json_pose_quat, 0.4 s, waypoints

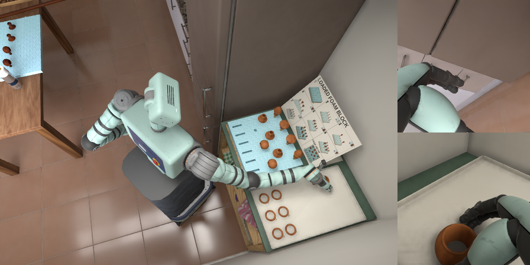R 502 -682 858, 58 1 -82, -22 -96 -16, 67, tips 13 -1 104, 20 79 106, 5 79 105. L 83 383 692, 17 29 -94, -98 8 -16, 81, tips 13 10 103, 18 -89 104, 3 -90 105. Base. Camera -176 -468 2216, 28 31 -91, 70 -71 -3
{"right": {"position": [0.502, -0.682, 0.858], "rotation": [0.045, -0.944, 0.129, -0.300], "gripper": 0.067, "thumb": [0.013, -0.001, 0.104], "index": [0.020, 0.079, 0.106], "middle": [0.005, 0.079, 0.105]}, "left": {"position": [0.083, 0.383, 0.692], "rotation": [0.164, -0.678, 0.715, 0.046], "gripper": 0.081, "thumb": [0.013, 0.010, 0.103], "index": [0.018, -0.089, 0.104], "middle": [0.003, -0.090, 0.105]}, "base": [0.000, 0.000, 0.000]}

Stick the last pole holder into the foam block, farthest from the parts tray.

{"right": {"position": [0.501, -0.683, 0.858], "gripper": 0.060, "thumb": [0.013, 0.005, 0.104], "index": [0.020, 0.075, 0.106], "middle": [0.005, 0.074, 0.105]}, "left": {"position": [0.083, 0.383, 0.693]}}
